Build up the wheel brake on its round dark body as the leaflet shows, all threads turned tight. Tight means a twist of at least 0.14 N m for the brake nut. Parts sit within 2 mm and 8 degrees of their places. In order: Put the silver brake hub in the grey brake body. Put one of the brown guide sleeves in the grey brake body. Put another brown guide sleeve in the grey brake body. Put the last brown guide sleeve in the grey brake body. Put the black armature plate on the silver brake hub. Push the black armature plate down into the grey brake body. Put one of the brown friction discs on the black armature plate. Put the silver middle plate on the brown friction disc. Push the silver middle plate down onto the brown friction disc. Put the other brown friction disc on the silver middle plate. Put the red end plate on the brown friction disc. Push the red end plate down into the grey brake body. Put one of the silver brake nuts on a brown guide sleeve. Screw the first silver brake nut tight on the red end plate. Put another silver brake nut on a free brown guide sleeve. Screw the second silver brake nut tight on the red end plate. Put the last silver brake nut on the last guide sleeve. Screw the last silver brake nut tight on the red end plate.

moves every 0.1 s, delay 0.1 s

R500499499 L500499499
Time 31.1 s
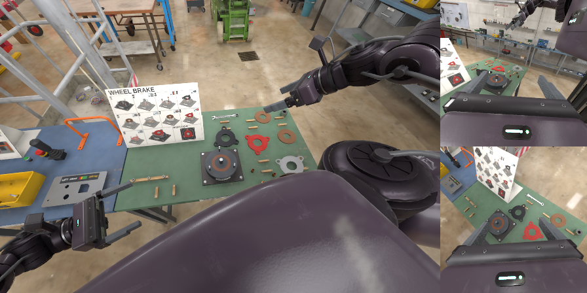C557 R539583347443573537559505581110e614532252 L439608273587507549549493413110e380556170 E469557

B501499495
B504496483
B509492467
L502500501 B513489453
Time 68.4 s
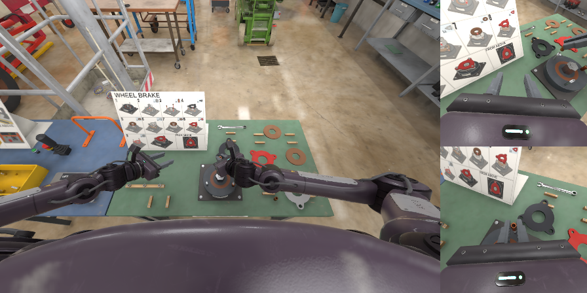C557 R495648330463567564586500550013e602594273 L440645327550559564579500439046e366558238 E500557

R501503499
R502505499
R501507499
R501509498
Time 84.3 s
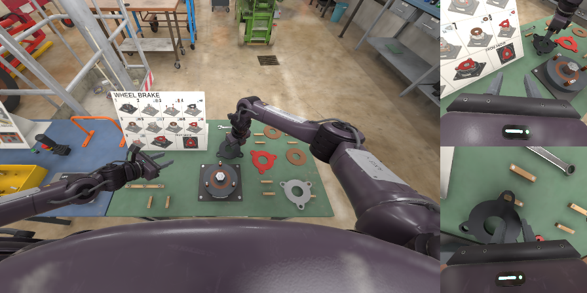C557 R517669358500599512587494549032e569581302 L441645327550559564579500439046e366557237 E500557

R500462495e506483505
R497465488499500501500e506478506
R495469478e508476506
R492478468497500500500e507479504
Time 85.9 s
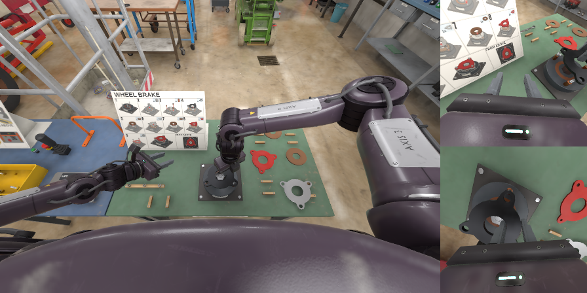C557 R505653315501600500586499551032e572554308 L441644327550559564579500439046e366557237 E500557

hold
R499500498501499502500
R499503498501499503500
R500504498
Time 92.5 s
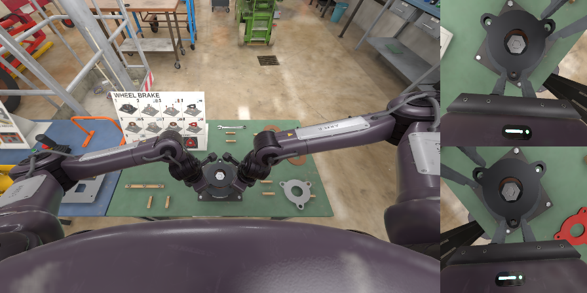C557 R511657303479597512550500587031e592557299 L481657303521597512550500413030e394586282 E500557

R499508498 L501508499e499497502
R499507498 L501507499
R499507499 L501506499
R499504499 L501503499
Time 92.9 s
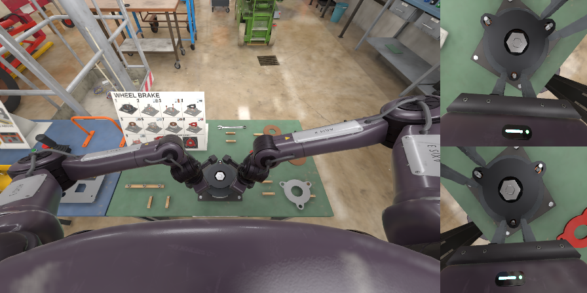C557 R511661303479597512550500587031e592559299 L480661303520597512550500413030e394586282 E500557

hold
hold
R499504499 L501504498
R500509499 L501509498
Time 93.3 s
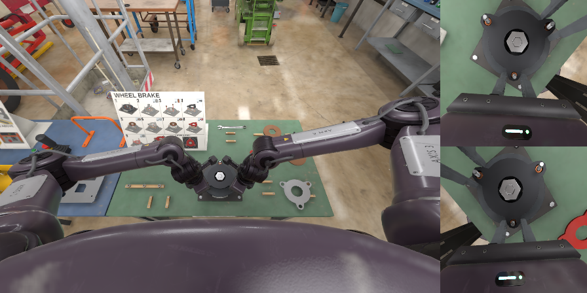C557 R511662303479597512550500587031e592559299 L480662303520597512550500413030e394586282 E500557

R499510499 L501510499
R499509499 L501508499
L501505499
hold
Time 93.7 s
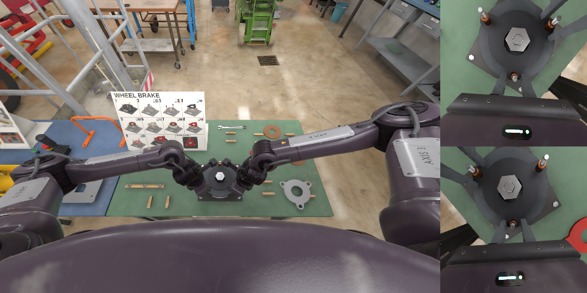C557 R511667303480597512550499587031e591562299 L480666303520597512550500413030e394587281 E500557

R499499499 L501500499500499499500
hold
hold
R499499499500500501515 L501500499500500500516
hold
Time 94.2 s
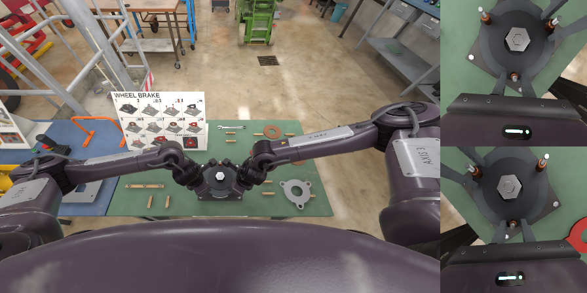C557 R511667304480597512550499587031e591562299 L480667303521597512550500414030e393587280 E500557

hold
hold
hold
hold
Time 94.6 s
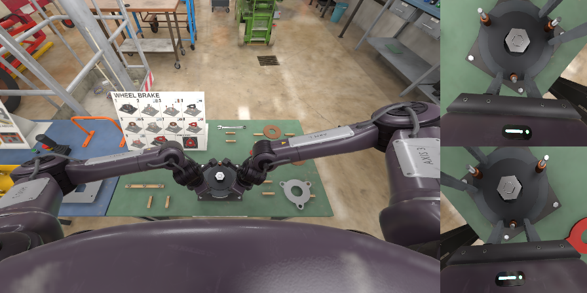C557 R510666304479597512550500587046e591562299 L481667303521597512550500413046e394587280 E500557

L500499498
hold
hold
hold
hold
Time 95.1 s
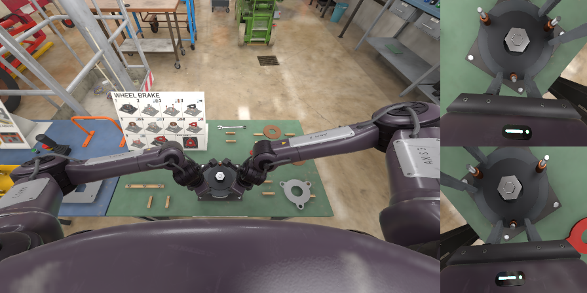C557 R511666303479597512550500587046e591562299 L481667303521597512550500413046e394588280 E500557

hold
L500499499
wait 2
R505489499500501500500 L495489497
R511480501501502501507 L490480498501499498500
R518481513504506502500 L482478504505496495500
R525489526506510503514 L476481511508494491500
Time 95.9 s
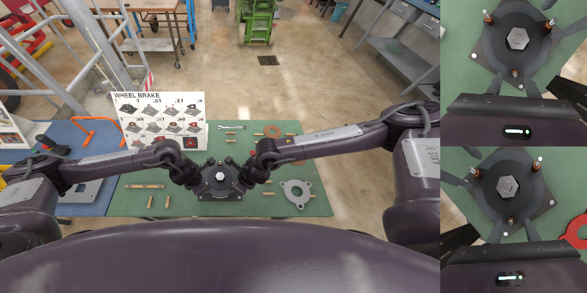C557 R514661304478597514552499585046e597558295 L478661303523596514551500414046e387583276 E500557

R528495536508513505500e528493477 L472484515509493489500
R529498540509514505509 L472487518509492489500
R530500542509514505500 L473489519509492489500
R530501542509514505508 L473489519510492488500
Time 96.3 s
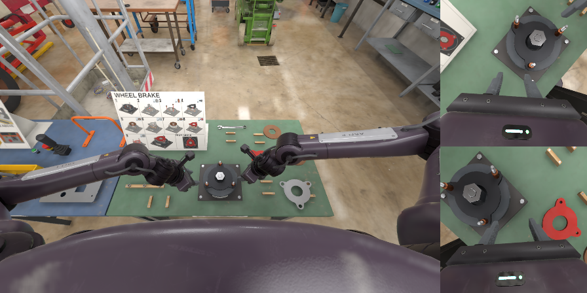C557 R525659319476593528566495575067e606557288 L467655309533590528560502420046e375575263 E500557

R530500541509515505500 L473489519511492488500
R530500540509515505507 L473489518511492489500
R531500540509514505500 L472489518510492489500
R530500540509514506507e504502494 L473489518510493489500
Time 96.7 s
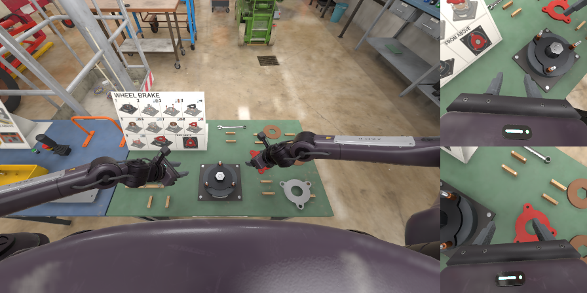C557 R537660338477587545581492558082e613558280 L455650318543578545570503428046e367564247 E500557

R530499541509514505500 L475490517509493489500
R531499541509514505507 L478491515508494491500
R531500540509514505500 L483493511506495493500
R531500540509514505507 L488494507505496495500
